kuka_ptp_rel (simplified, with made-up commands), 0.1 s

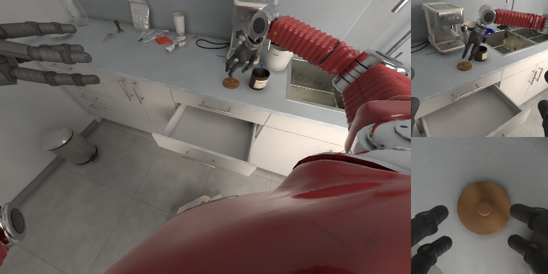R joints 64 63 -56 90 -109 76 -73, 604 -440 985, 38 4 -92, 10 -99 0, 62, tips 18 -39 147, 18 39 146, -18 39 146, -18 -39 147. L joints 46 27 -8 122 -85 81 -104, 447 72 1245, 18 -95 -27, -98 -19 2, 126, tips 18 74 147, 18 -74 147, -18 -74 147, -18 74 147. Torso joints 471. Camera 89 -30 1381, 48 -23 -84, -43 -90 0

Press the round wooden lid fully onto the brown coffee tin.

R: PTP_REL {A1 0.23, A2 -1.06, A3 -0.12, A4 -1.86, A5 0.01, A6 -0.24, A7 -0.89}
R: GRIP(62.0)
L: PTP_REL {A1 0.01, A2 0.00, A3 -0.01, A4 0.08, A5 -0.02, A6 -0.01, A7 0.07}
